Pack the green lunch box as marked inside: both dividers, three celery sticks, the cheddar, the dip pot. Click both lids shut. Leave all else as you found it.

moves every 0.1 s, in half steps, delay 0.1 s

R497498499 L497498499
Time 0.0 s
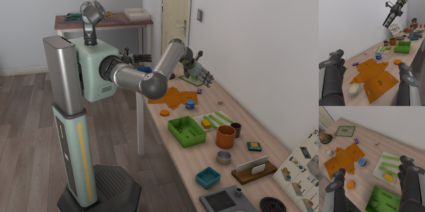C530 R555655595538574556580505440126t500425645i523574647m500574647r477574647e499615487 L479672677589507454454529416126t500576645i523426647m500426647r477426647e355706694

R497494499 L497496499
R497488499e503490501 L497488499e500490500
R498478501e503478501 L498478501e500478500
R498468501e501468502 L498468501e499468498
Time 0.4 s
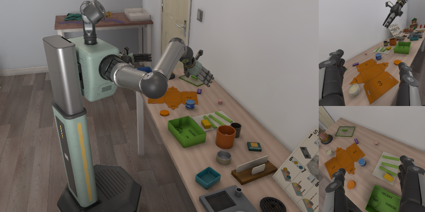C530 R555654594538574556580505440126t500425645i523574647m500574647r477574647e499614487 L479670677589508454454529416126t500576645i523426647m500426647r477426647e355705695

R496460500e501462502 L497460499e500462500
R496450500e503458501 L497450499e502456504
R497446499e504458503 L497446499e504454507
R497450499e504460503 L497450499e503458505
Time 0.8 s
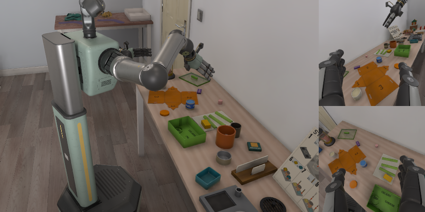C530 R555643595538574556580505440126t500425645i523574647m500574647r477574647e499604487 L479659677589508454454529416126t500576645i523426647m500426647r477426647e355695696

R497454499e503462501 L498456501e501460502
R497460499e500460500 L498462501e499460498
R497462499e500460500 L497462499e499460498
R497456499e503460501 L497456499e500460500
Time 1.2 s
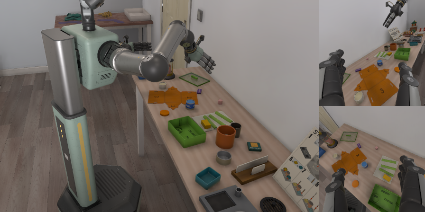C530 R555635595538574556580505440126t500425645i523574647m500574647r477574647e499597487 L479651677589508454454529416126t500576645i523426647m500426647r477426647e355688696

R497458499e503460501 L496458500e499460498
R498458501e501460502 L496460500e499460498
R498456501e501460502 L497458499e501460502
R497458499e501462502 L498460501e501462502
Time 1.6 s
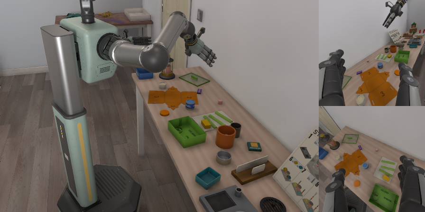C530 R555624595538574556580505440126t500425645i523574647m500574647r477574647e499586487 L479640677589508454454529416126t500576645i523426647m500426647r477426647e355677696

R497462499e500462500 L498462501e502462499
R496462500e500462500 L497460499e501462497
R496458500e500460500 L497458499e499460498
R497456499e503460501 L497458499e500458500
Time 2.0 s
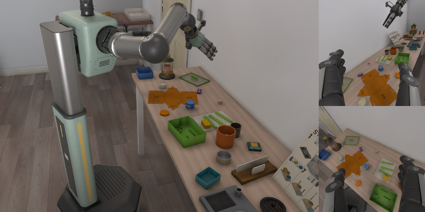C530 R555616595538574556580505440126t500425645i523574647m500574647r477574647e499577487 L479632677589508454454529416126t500576645i523426647m500426647r477426647e355668696

R497456499e503460501 L497458499e500458500
R497456499e501458502 L497458499e500458500
R497456499e500458500 L497456499e500458500
R497458499e500458500 L496458500e500458500
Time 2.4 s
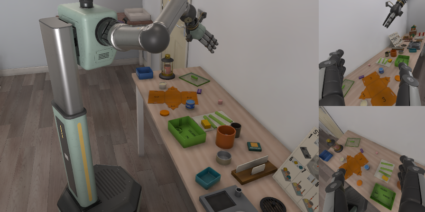C530 R555607595538574556580505440126t500425645i523574647m500574647r477574647e499570487 L479624677589508454454529416126t500576645i523426647m500426647r477426647e355661696

R496464500e500460500 L496464500e498462496
R496474500e499464498 L497476499e496466493
R497486499e500480500 L498486501e497480495
hold
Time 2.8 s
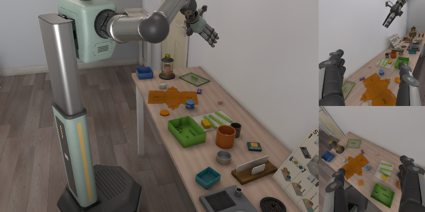C530 R555601594538574556580505440126t500425645i523574647m500574647r477574647e498560487 L479617677589508454454529416126t500576645i523426647m500426647r477426647e355651694

hold
L497496499
hold
hold
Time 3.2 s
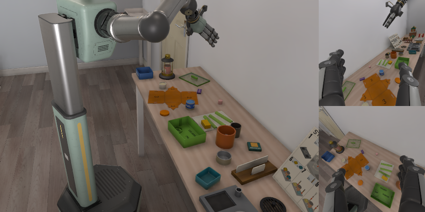C530 R555601595538574556580505440126t500425645i523574647m500574647r477574647e499560487 L479617677589508454454529416126t500576645i523426647m500426647r477426647e355652695

B500499498
B502496490
B505491478
B509485465
R504500495 B511480454
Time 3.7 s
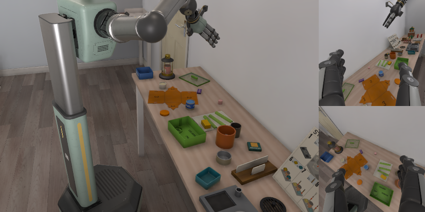C530 R557600587541574554577504436126t500425645i523574647m500574647r477574647e496560480 L484617673586507450450529418126t500576645i523426647m500426647r477426647e365652696

B513476444
B514472435
B515470429
B515469428
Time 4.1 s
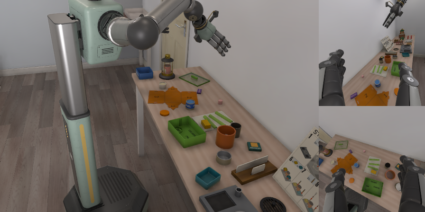C530 R564601560548574547566505425126t500425645i523574647m500574647r477574647e488560465 L506617656578507437438529427126t500576645i523426647m500426647r477426647e388652697

B516468425
B516468426
B515471431
B514473437
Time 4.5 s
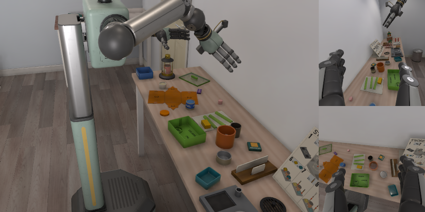C530 R566601518558574536548505412126t500425645i523574647m500574647r477574647e470560443 L531617624562508422423529442126t500576645i523426647m500426647r477426647e424652691

B512477445
B510481456
B507486466
B505491479
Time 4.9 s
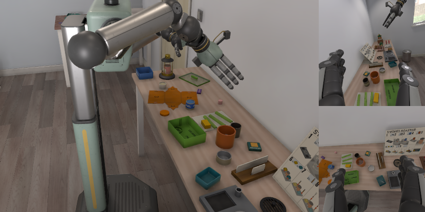C530 R561601486563574525532505405126t500425645i523574647m500574647r477574647e453560429 L545617597547508412415529456126t500576645i523426647m500426647r477426647e451652682

B502497490
B503499492
B508497482
B514493469
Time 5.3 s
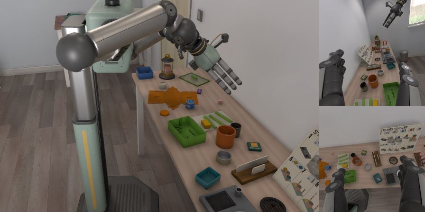C530 R558601478564574522528505404126t500425645i523574647m500574647r477574647e449560426 L547617590543508410413529460126t500576645i523426647m500426647r477426647e458652679

B520491457
B524488446
B527486437
B529485432
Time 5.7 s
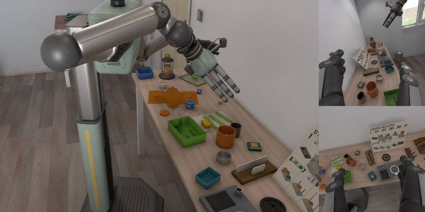C530 R553601457567574512513505401126t500425645i523574647m500574647r477574647e435561421 L559617569529508405408529474126t500576645i523426647m500426647r477426647e489652668

B531484428
B532483424
B531484427
B530485430
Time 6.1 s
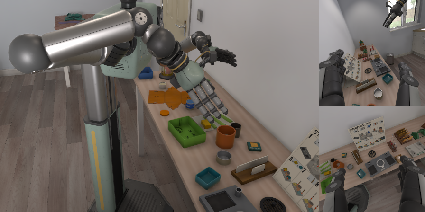C530 R541600431568574499493505400126t500425645i523574647m500574647r477574647e420560419 L569617540510507401404529493126t500576645i523426647m500426647r477426647e515652653

B527486437
B524487444
B520490454
B515493464
